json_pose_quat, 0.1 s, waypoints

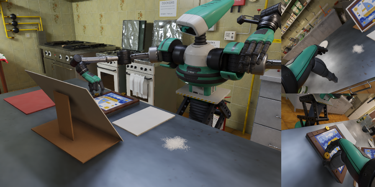R 491 -416 50, -1 3 -100, -44 90 3, 34, tips 15 22 124, 23 71 125, 6 72 125, -10 40 65, -22 39 58. L 379 365 307, 16 0 -99, -99 0 -16, 96, tips 15 12 123, 21 -106 124, 4 -106 125, -13 -107 122, -28 -104 102. Base. Camera 1163 598 468, -68 -65 -34, -69 72 -1
{"right": {"position": [0.491, -0.416, 0.050], "rotation": [0.004, 0.223, -0.975, -0.014], "gripper": 0.034, "thumb": [0.015, 0.022, 0.124], "index": [0.023, 0.071, 0.125], "middle": [0.006, 0.072, 0.125], "ring": [-0.010, 0.040, 0.065], "little": [-0.022, 0.039, 0.058]}, "left": {"position": [0.379, 0.365, 0.307], "rotation": [0.057, -0.706, 0.703, -0.055], "gripper": 0.096, "thumb": [0.015, 0.012, 0.123], "index": [0.021, -0.106, 0.124], "middle": [0.004, -0.106, 0.125], "ring": [-0.013, -0.107, 0.122], "little": [-0.028, -0.104, 0.102]}, "base": [0.000, 0.000, 0.000]}

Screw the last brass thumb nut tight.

{"right": {"position": [0.491, -0.416, 0.048], "rotation": [0.005, 0.221, -0.975, -0.012], "gripper": 0.018, "thumb": [0.015, 0.032, 0.124], "index": [0.023, 0.061, 0.125], "middle": [0.006, 0.061, 0.125], "ring": [-0.010, 0.041, 0.066], "little": [-0.021, 0.040, 0.058]}, "left": {"position": [0.379, 0.367, 0.308], "rotation": [0.051, -0.709, 0.702, -0.051]}}
